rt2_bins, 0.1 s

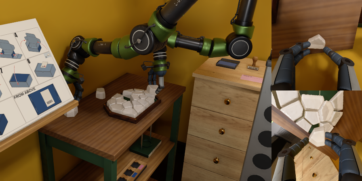R 398 -78 87, 19 -15 -97, 74 -63 24, 40, tips 0 -29 145, 12 28 147, -12 28 147. L 656 214 65, 0 0 -100, 24 97 0, 35, tips 0 26 145, 12 -25 147, -12 -25 147. Base. Camera -119 1072 641, 43 -80 -42, -87 -49 4

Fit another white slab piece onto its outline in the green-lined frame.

0 129 128 127 128 128 128 204 128 128 128 128 128 128 128 128 128 129 127 126 128 128 128 176 128 131 128 128 125 128 128 124 128 128 128 128
